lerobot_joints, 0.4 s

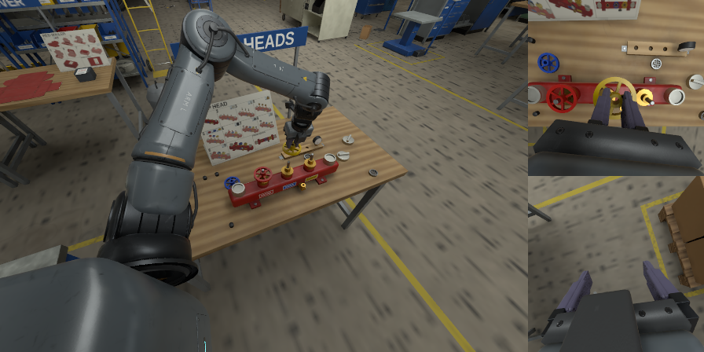R joints -29 18 -14 131 6 -71 17, 349 -219 848, 48 0 -88, 0 -100 0, 94. L joints -36 126 9 91 -64 12 20, 447 610 1068, 0 30 -96, 100 -2 -1, 23. Torso joints 467. Base. Head 75 52. Camera 180 73 1594, 16 60 -78, 96 -26 0
{"right_j1.pos": -28.8, "right_j2.pos": 18.3, "right_j3.pos": -13.9, "right_j4.pos": 130.7, "right_j5.pos": 6.4, "right_j6.pos": -71.4, "right_j7.pos": 16.6, "right_grip.pos": 100, "left_j1.pos": -35.7, "left_j2.pos": 126.1, "left_j3.pos": 9.1, "left_j4.pos": 91.1, "left_j5.pos": -64.2, "left_j6.pos": 12.1, "left_j7.pos": 20.2, "left_grip.pos": 24, "t1.pos": 467.3, "forward.pos": 0.0, "left.pos": 0.0, "turn_left.pos": 0.0, "pan.pos": 74.8, "tilt.pos": 51.6}

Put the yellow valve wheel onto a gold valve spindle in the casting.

{"right_j1.pos": -28.9, "right_j2.pos": 18.1, "right_j3.pos": -13.8, "right_j4.pos": 130.7, "right_j5.pos": 6.2, "right_j6.pos": -71.4, "right_j7.pos": 16.6, "right_grip.pos": 100, "left_j1.pos": -49.2, "left_j2.pos": 134.7, "left_j3.pos": 14.1, "left_j4.pos": 78.0, "left_j5.pos": -54.1, "left_j6.pos": 18.2, "left_j7.pos": 7.6, "left_grip.pos": 12, "t1.pos": 467.3, "forward.pos": 0.1, "left.pos": -0.1, "turn_left.pos": 0.0, "pan.pos": 74.7, "tilt.pos": 51.6}
